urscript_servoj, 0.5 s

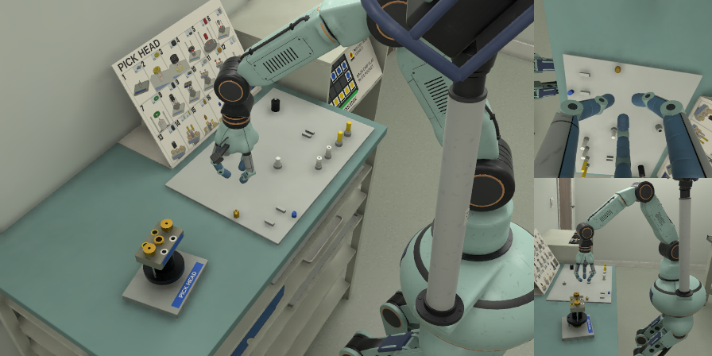R joints -29 21 101 -5 50 44, 415 241 120, 0 1 -100, 98 -20 0, 29, tips 0 -23 146, 20 11 147, -19 11 146. Torso joints 258. Base. Camera -285 889 1041, 49 -52 -70, -72 -69 1
servoj([-0.5146, 0.3716, 1.7550, -0.0849, 0.8789, 0.7657])
rq_move(203)
set_thumb([0.000, -0.023, 0.146])
set_index([0.020, 0.011, 0.147])
set_middle([-0.019, 0.011, 0.146])
set_torso([0.258])
set_base([0.000, 0.000, 0.0000])

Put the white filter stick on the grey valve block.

servoj([-0.2859, 0.3575, 1.8818, -0.0571, 0.7522, 0.4047])
set_thumb([0.000, -0.023, 0.147])
set_index([0.020, 0.012, 0.147])
set_middle([-0.019, 0.012, 0.146])
